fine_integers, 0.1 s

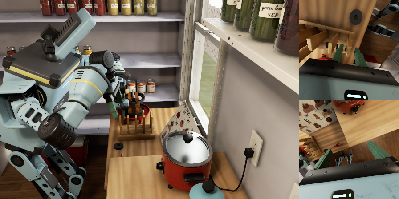R 443 -234 490, 26 0 -97, 0 -100 0, 110. L 355 220 158, -1 -1 -100, -99 -16 1, 35. Base. Camera 638 -1146 1004, -6 89 -46, 100 8 1
44287,-23423,49027,31144,22,4096,11000,35485,22028,15827,23873,-20243,-90,3490,0,0,0

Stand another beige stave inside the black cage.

44281,-23429,49023,31145,22,4095,11000,35653,21991,16178,24021,-20189,-28,3490,0,7,0
